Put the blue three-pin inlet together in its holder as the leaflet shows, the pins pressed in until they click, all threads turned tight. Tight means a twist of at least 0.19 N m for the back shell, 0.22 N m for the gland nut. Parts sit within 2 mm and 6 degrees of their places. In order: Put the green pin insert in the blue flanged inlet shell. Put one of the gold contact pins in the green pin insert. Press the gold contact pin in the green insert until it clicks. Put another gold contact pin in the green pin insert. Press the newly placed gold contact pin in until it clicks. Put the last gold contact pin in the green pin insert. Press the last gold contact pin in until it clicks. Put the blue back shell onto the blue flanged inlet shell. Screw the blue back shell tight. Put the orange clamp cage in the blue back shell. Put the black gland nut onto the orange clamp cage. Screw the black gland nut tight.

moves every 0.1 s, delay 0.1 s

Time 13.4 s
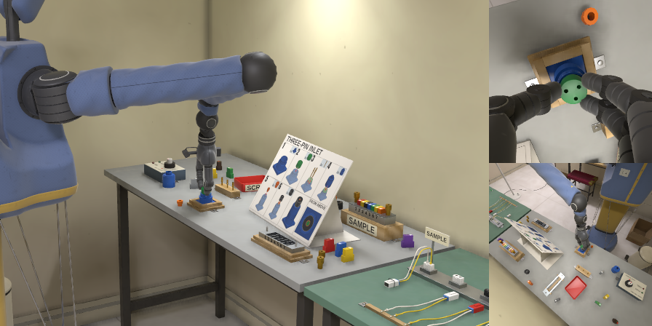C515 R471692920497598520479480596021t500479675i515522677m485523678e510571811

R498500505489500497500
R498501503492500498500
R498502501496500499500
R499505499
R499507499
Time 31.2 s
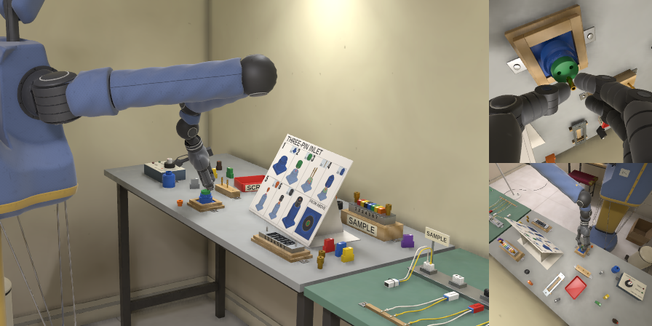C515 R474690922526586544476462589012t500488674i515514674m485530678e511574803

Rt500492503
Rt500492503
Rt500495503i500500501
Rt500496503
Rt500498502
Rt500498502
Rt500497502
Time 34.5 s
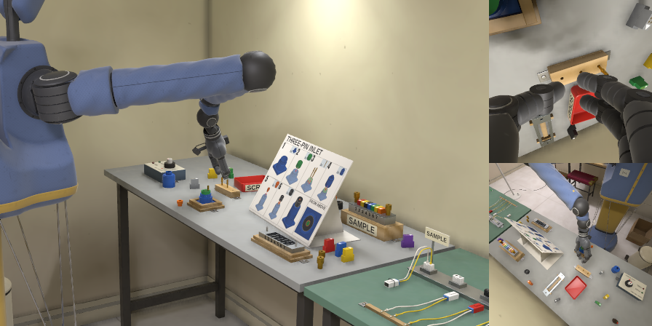C515 R486685949519586547465461585016t500481676i515517678m485523678e510572815

R506504522
R502506513
R501503506m500499500
hold
hold
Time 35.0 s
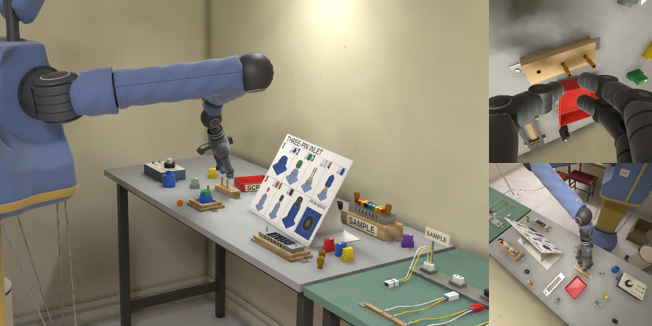C515 R490687960521586547467461586015t500480677i515518678m485519678e509575825

hold
R500505504
R501512507
R502515507
R501514504e500509505
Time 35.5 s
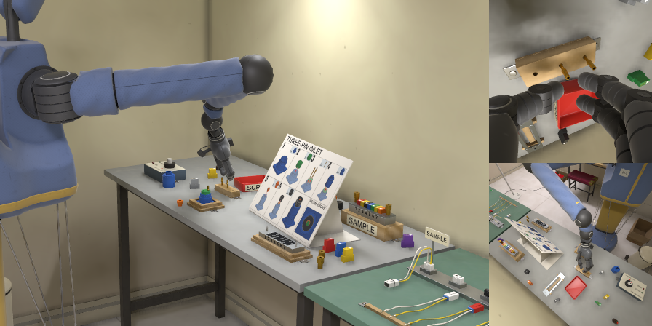C515 R490692962521586547467461586015t500480677i515518678m485519678e509578827

R500511502
R499508501
hold
hold
R499499500
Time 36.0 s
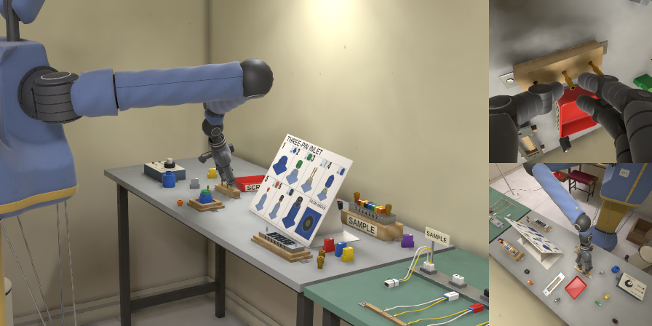C515 R491696963521586547467461586015t500480677i515518678m485519678e509580828

hold
Rt500506499i500495499m500503499
Ri500492497
Rt500506499m500504499
Rt500506499i500493497m500505500
Rt500506499i500494498m500506501
Rt500506499i500494498m500506501
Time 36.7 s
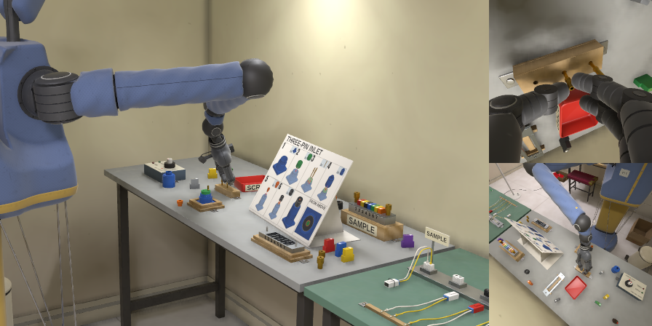C515 R491696963521586547467461586006t500488675i515510675m485525677e509580828

Rt500506499i500493497m500506501
Rt500507499
Rt500507498
Rt500508497
Rt500508496
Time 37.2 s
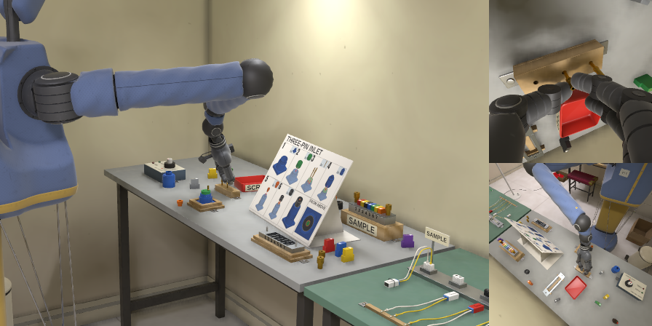C515 R491696963521586547467461586006t500491676i515510675m485530678e509580828

hold
hold
R498487500
R498476499
R495468491e500483490
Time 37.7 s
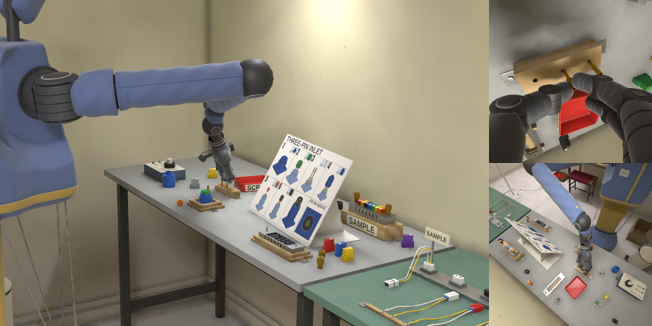C515 R491693963521586547467461586006t500492676i515510675m485530678e509579828

R490468481500501500500e501481481
R484472466500503499500e502484473
R479479455500504500500e502487468
R477485448500504500500
R477488448499504500500
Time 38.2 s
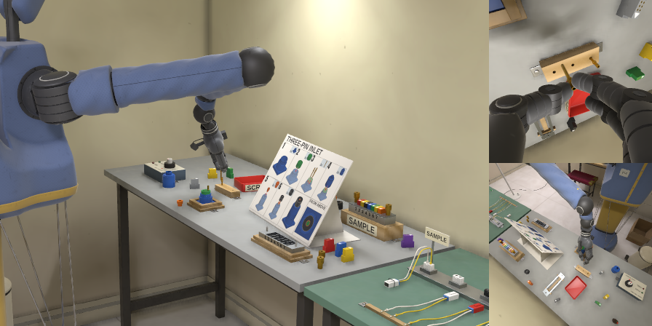C515 R483679944524585547471460587006t500492676i515510675m485530678e510569813

R477490450499504500500e501495468
R478493454499504500500e500493471
R481499460499503500500e500498476
R485504468499502500500e500503481
R490508479
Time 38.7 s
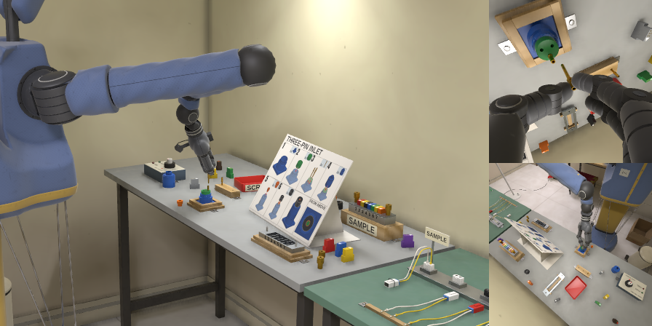C515 R473677922527585545476460589006t500492676i515510675m485530678e510567800

R493510489499501500500
R497506496
hold
hold
hold
R498500500499500500500
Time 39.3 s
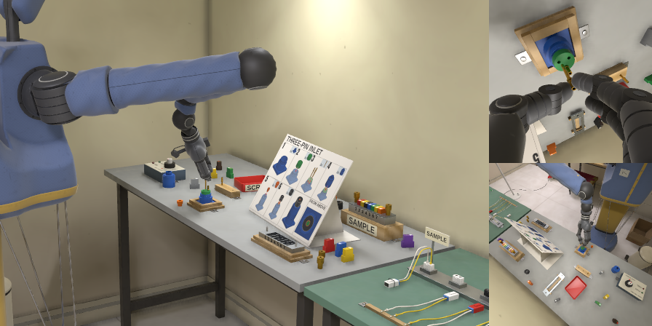C515 R472680919527585544477461589006t500492676i515510675m485530678e510568799

R498502499498500499500
R498503500497500499500
R499502501
R500502501
R501502501
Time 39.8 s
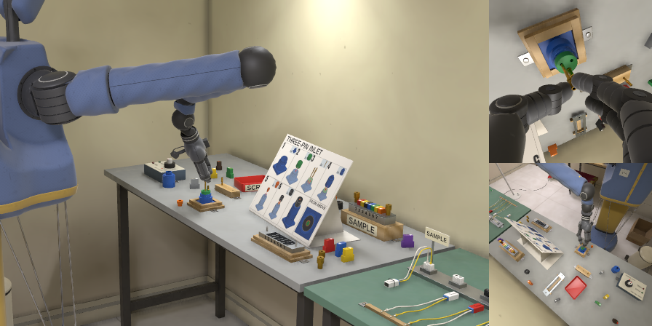C515 R472682919527587542476464590006t500492676i515510675m485530678e510568802

R500502501
R499502501
R498503500
R498503499
R498504499
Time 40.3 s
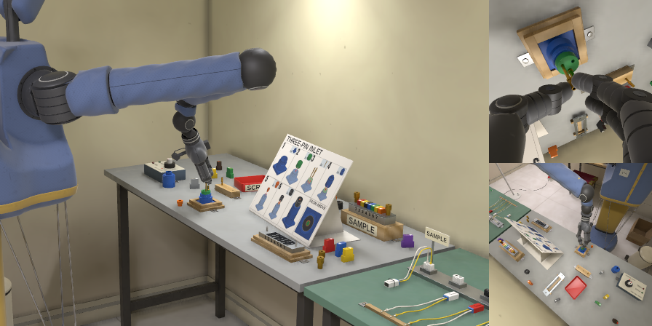C515 R473684919528587542476464590006t500492676i515510675m485530678e510570803

R498504500
R498503500
R498503500
R498503500
R499504500
